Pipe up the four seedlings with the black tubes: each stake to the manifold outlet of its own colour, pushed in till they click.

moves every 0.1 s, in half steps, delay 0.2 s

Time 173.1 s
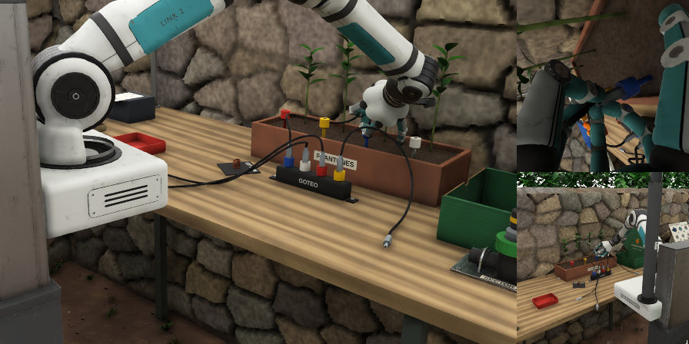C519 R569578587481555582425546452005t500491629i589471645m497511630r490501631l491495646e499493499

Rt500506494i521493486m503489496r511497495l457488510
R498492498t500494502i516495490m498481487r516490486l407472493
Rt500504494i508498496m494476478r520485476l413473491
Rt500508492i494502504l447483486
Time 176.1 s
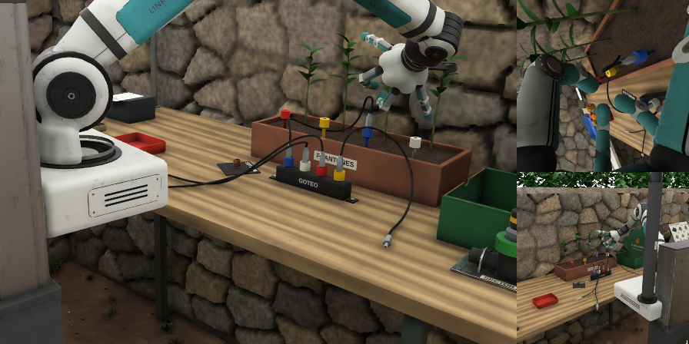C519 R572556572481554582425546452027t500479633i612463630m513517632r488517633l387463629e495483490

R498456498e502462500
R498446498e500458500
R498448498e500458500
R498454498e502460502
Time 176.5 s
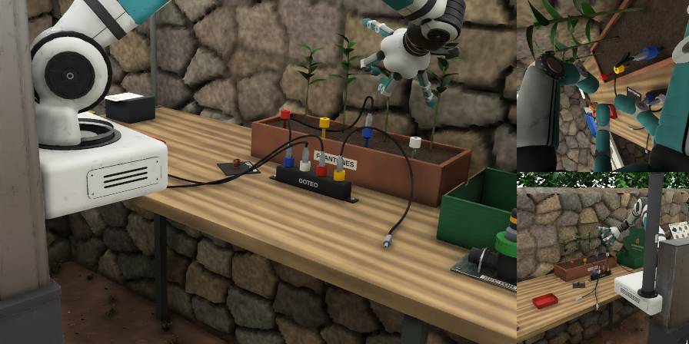C519 R572548572481554582425546452027t500479633i612463630m513517632r488517633l387463629e495476490

R498458500e502462502
R498458500e502462502
R498460498e502462502
R498460498e502462500
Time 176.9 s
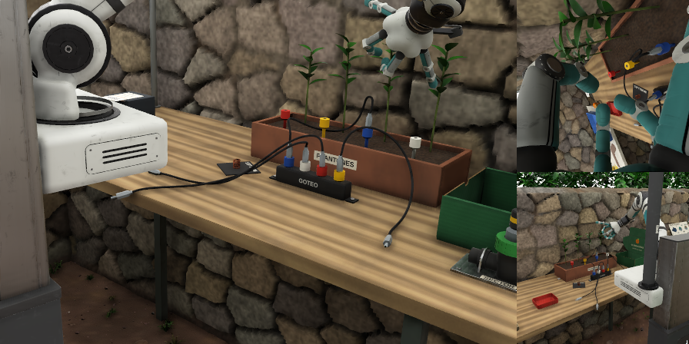C519 R572537572481554582425546452027t500479633i612463630m513517632r488517633l387463629e494466490

R498458498e502462502
R498458498e502462502
R498458498e502462502
R498458498e502462502
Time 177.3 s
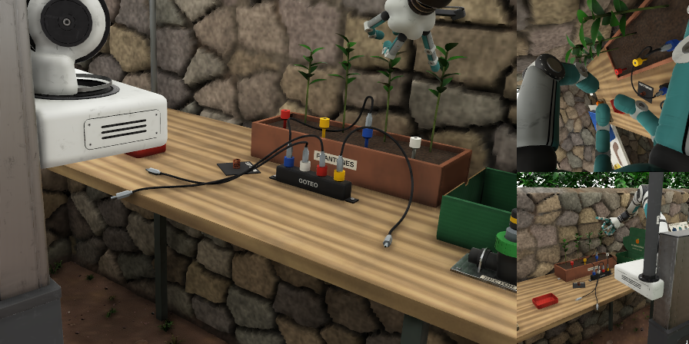C519 R572528572481554582425546452027t500479633i612463630m513517632r488517633l387463629e494457490

R498456498e502462502
R498458498e502462502
R498458498e502462502
R498462500e502464502
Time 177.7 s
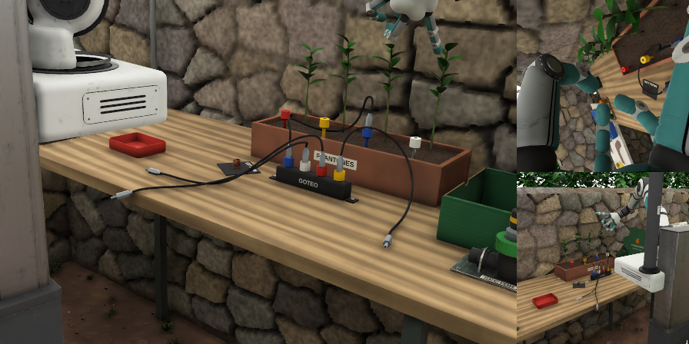C519 R572519571481554582425546452027t500479633i612463630m513517632r488517633l387463629e494448490

R498468500e504466502
R498480498e506476502
hold
R498498498
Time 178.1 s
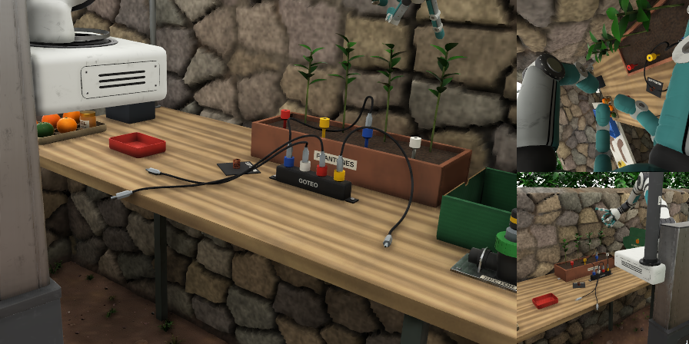C519 R572511572481554582425546452027t500479633i612463630m513517632r488517633l387463629e494439490

hold
hold
hold
R484498500498498496500
R464500502494494488500
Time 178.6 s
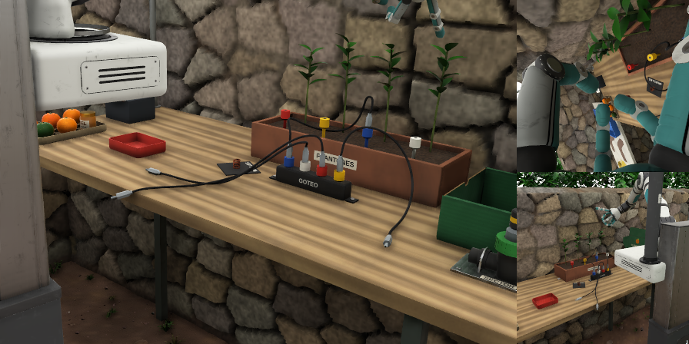C519 R572511572481554582425546452027t500479633i612463630m513517632r488517633l387463629e495438490

R438504504490486474500
R414512506484476458500
R396524504480466444500
R388534504476454434500
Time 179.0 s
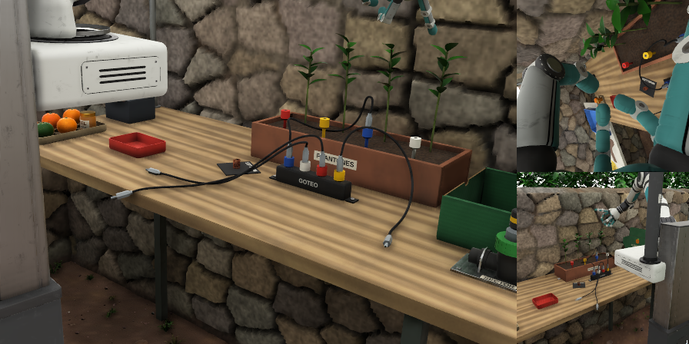C519 R565512572482559579433551446027t500479633i612463630m513517632r488517633l387463629e489432490

R386542502474446432500
R388544500472444436500
R388548498472440440500
R390550496472436442500
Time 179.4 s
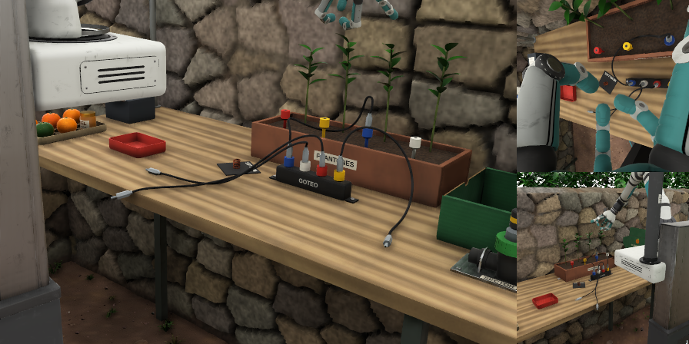C519 R541521573492577563483561423027t500479633i612463630m513517632r488517633l387464629e470420490

R390554494470434446500
R392554492468432452500
R396554490468430458500
R400556490470432460500
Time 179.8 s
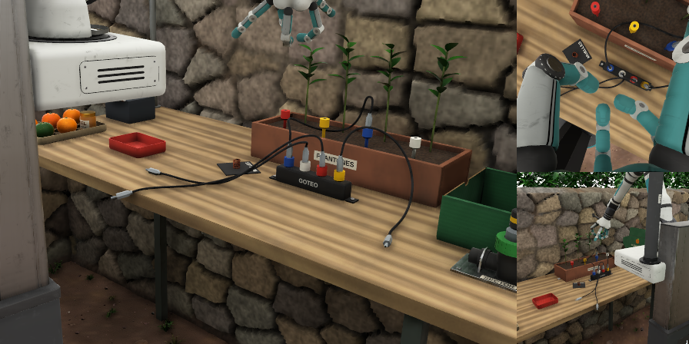C519 R517533572505590544546537419027t500479633i612463630m513517632r488517633l387464629e455414489

R406556488472434466500
R410554486472436470500
R412556486470434472500
R406562484468428474500
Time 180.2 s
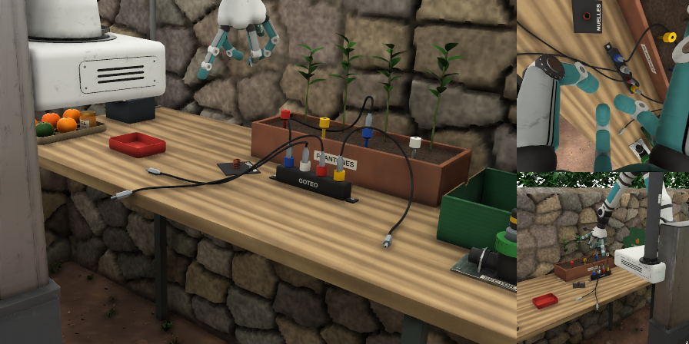C519 R497544570515594529584504446027t500479633i612463630m513517632r488517633l387464629e447413492

R404568482468422476500
R404570480468420478500
R406572478470420480500
R410574476472420484500
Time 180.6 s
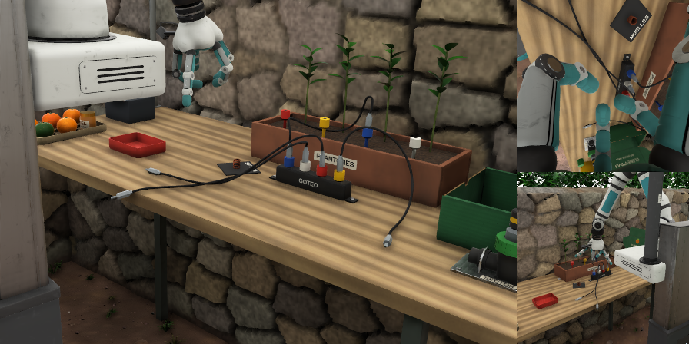C519 R474560566524596516596475507027t500479633i612463630m513517632r488517633l387464629e442415502

R416576476476420486500
R420578474480420488500
R428574476482422492500
R438570478484428492500
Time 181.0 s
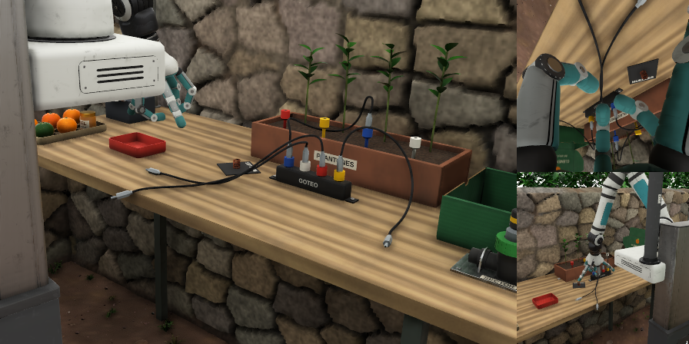C519 R454577562530595512569470566027t500479633i612463630m513517632r488517633l387464629e434422517

R448570480486434492500
R456572482488434492500
R464568486488438492500
R476552490490454494500
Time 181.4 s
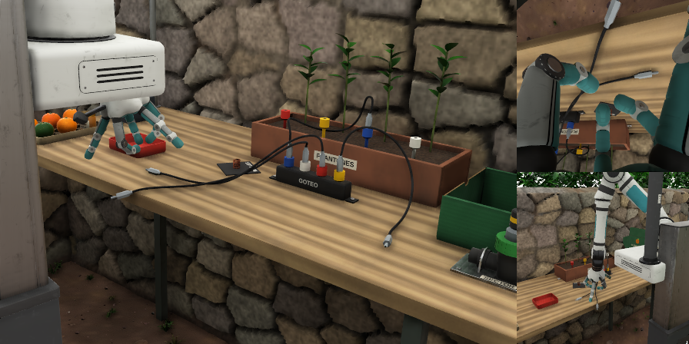C519 R441591557530594515526477594027t500479633i612463630m513517632r488517633l387464629e424434530

R488534492494470496500
R496514496
R500502498
hold
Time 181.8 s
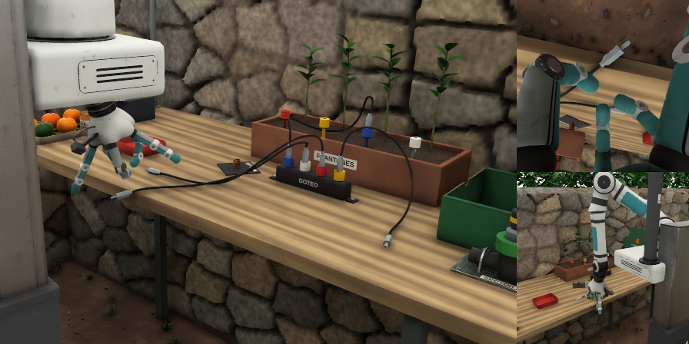C519 R434606555528594519483485598027t500479633i612463630m513517632r488517633l387464629e417445539

R500498498500500500500
hold
hold
hold
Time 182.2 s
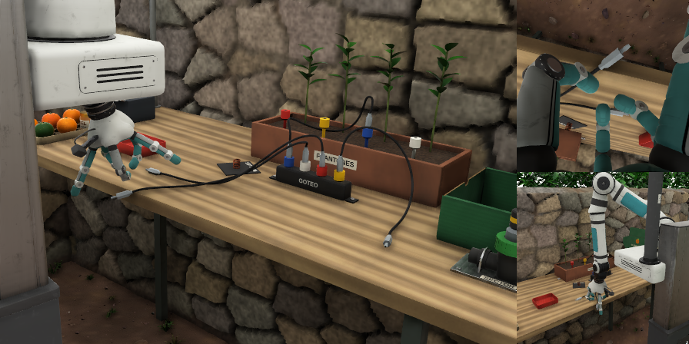C519 R434606555528594519482485597027t500479633i612463630m513517632r488517633l387464629e417445539

hold
R504500496
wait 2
R502500498
R502508496504498498500
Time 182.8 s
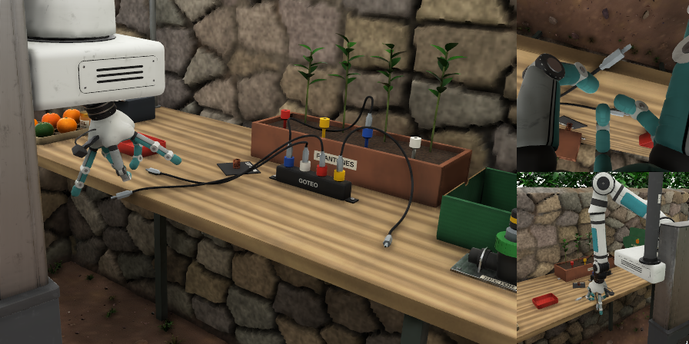C519 R434606555528594519482485597027t500479633i612463630m513517632r488517633l387464629e417445539

R502518494506496496500
R502530492510494494500
R500538492512492494500
R500536494510494496500
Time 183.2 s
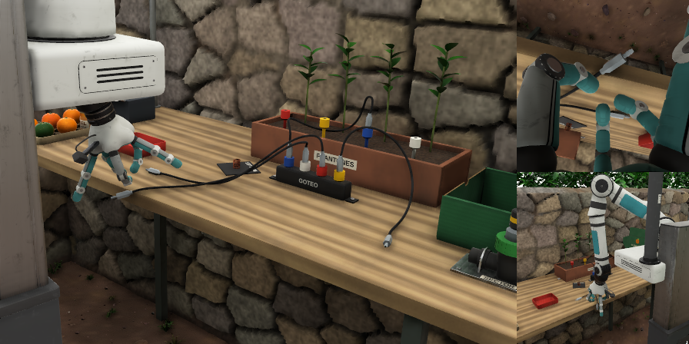C519 R435609554530593523480483596027t500479633i612463630m513517632r488517633l387464629e416448541

R500528494506496496500
R500516496
R500508498
R502504498502500500500
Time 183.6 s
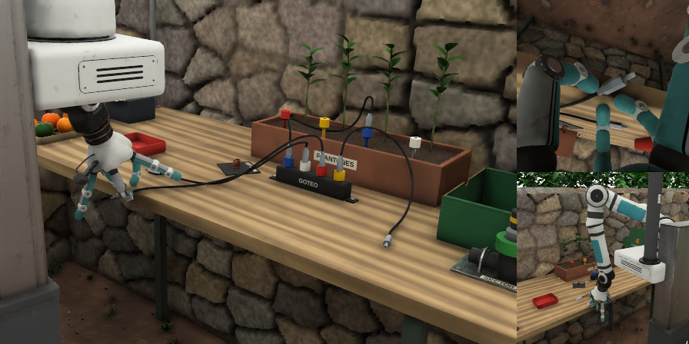C519 R435616554532590529476478594027t500479633i612463630m513517632r488517633l387464629e412458546

hold
hold
hold
R500502498
R500506498
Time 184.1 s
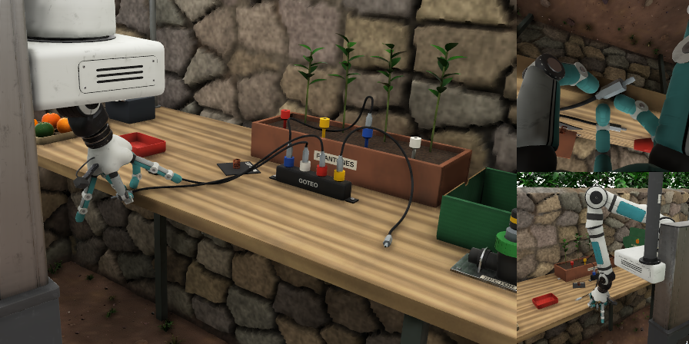C519 R435617554532590530475477594027t500479633i612463630m513517632r488517633l387464629e412460547

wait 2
R502500498t500502500m499499500r501499500
Rt500505500m497496500r503497500
hold
Rt500505500m497496500r503497500
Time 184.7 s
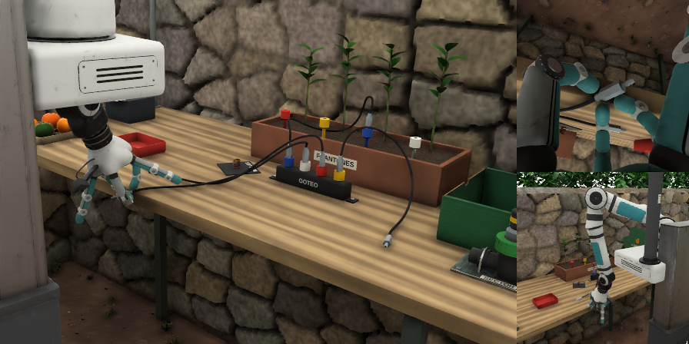C519 R435618554532590531475477594026t500479633i612463630m513517632r487517632l387464629e412461547

Rt500505500m497496500r503496500
Rt500505500m497496500
Rt500503500m497496500r503496500
Rt500499500m500501500r504496500
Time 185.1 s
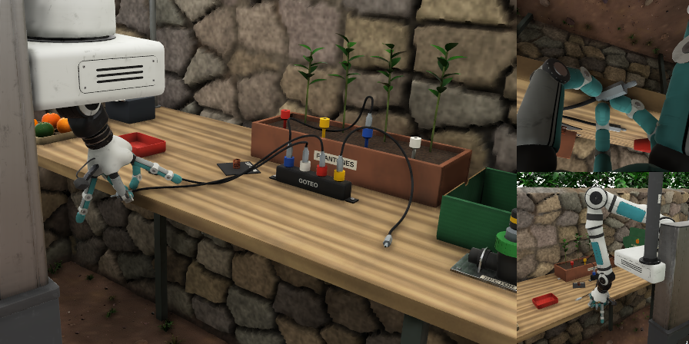C519 R435618554532590531475477594017t500485633i612463630m509513633r488515633l387464629e412461547

Rt500499499m500501499r504496500
Rr504496500
hold
Rr504496500
